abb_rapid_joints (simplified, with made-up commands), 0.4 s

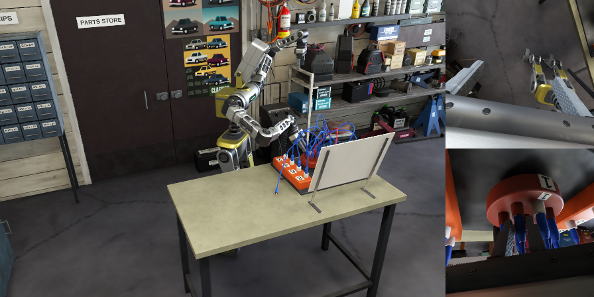R joints 68 26 -86 109 32 -93 91, 489 -78 114, 60 -12 -79, 18 98 -1, 21. L joints -4 134 34 83 135 -115 19, 325 359 522, 0 0 -100, 0 -100 0, 110. Torso joints 478. Base. Camera 898 -2093 1151, -39 80 -45, 91 42 -4
T_ROB_R: MoveAbsJ [67.9,26.1,-85.5,109.2,31.9,-93.2,90.9], v10, fine, tool0;
T_ROB_R: g_MoveTo 20.8;
T_ROB_L: MoveAbsJ [-3.9,133.7,34.1,83.0,135.3,-115.5,19.2], v10, fine, tool0;
T_ROB_L: g_MoveTo 110.0;
Set_torso [477.8];
Set_base [0.0,0.0,0.0];

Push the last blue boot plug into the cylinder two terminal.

T_ROB_R: MoveAbsJ [73.2,26.3,-80.8,119.4,40.5,-103.8,92.6], v200, fine, tool0;
T_ROB_L: MoveAbsJ [-3.9,133.8,34.2,82.8,135.3,-115.5,19.2], v10, fine, tool0;
